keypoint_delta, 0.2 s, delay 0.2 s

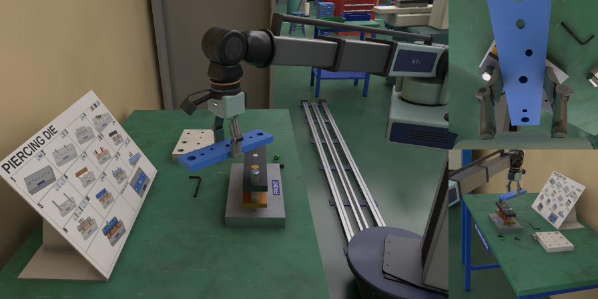R -7 374 729, 0 100 0, -56 0 83, 56. Base. Camera 556, -2 46 89, 100 4 0

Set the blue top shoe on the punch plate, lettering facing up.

R539487530514500534487500466
